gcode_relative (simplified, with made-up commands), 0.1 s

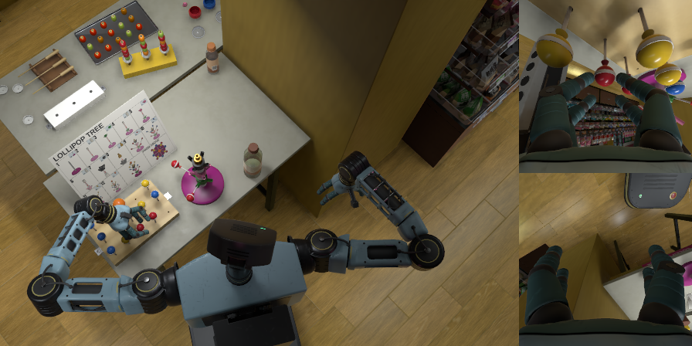R 276 -385 243, 0 0 -100, 0 100 0, 112, tips 19 -66 131, 19 66 131, -19 66 131, -19 -66 131. L 356 266 113, -17 -58 -80, 96 -28 0, 28, tips 18 21 131, 19 -23 131, -19 -22 131, -19 23 131. Base. Camera -233 55 1897, 36 -11 -93, -24 -97 3

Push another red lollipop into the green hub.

T2 G91 G1 X0.0 Y0.0 Z0.0 A0.0 B0.0 C0.0 S7.7
T2 M100 (thumb) 0.0 3.3 -0.9
T2 M100 (index) 0.0 -1.0 -0.9
T2 M100 (middle) 0.0 -0.4 -1.9
T2 M100 (ring) 0.0 1.0 -0.9
